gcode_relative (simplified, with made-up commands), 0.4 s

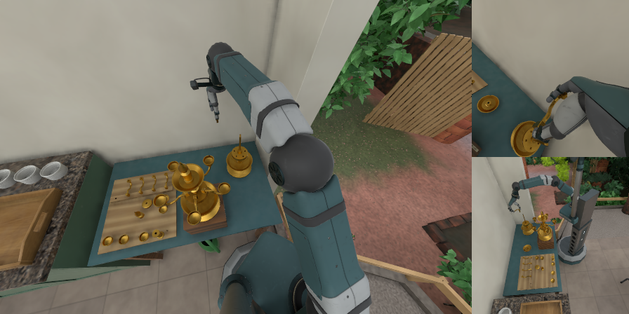R 335 618 463, -17 -15 -97, 53 82 -21, 70, tips 15 6 124, 21 79 126, 4 105 124. Base. Head 40 56. Camera -6 219 895, 43 36 -83, 64 -77 0

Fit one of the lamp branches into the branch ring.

G91 G1 X13.4 Y-1.3 Z-22.2 A-0.1 B-0.1 C-1.0 S55.3
